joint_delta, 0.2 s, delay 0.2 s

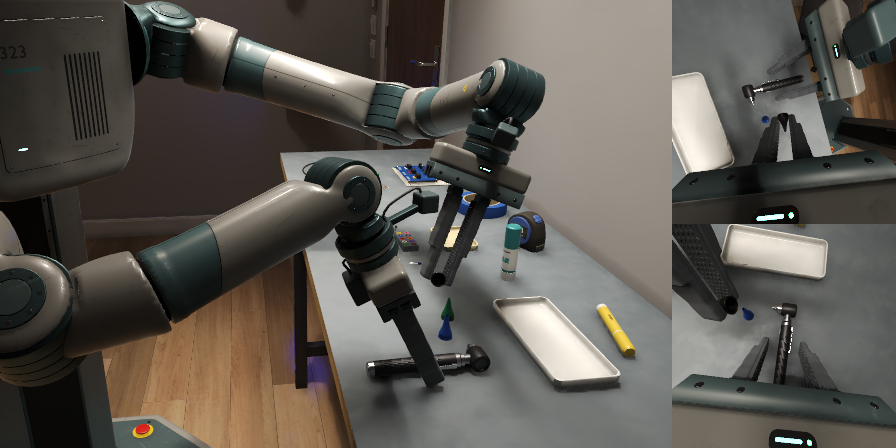R joints 61 5 -65 85 -133 83 23, 680 128 19, 30 31 -90, 71 -71 0, 56. L joints 67 38 -54 84 -89 100 -9, 649 211 101, -14 -38 -92, -76 -55 34, 18. Torso joints 656. Camera 976 -477 467, -55 75 -37, 81 59 1

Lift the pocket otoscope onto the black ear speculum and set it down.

R501499500499500500500466 L500500500500500500500482
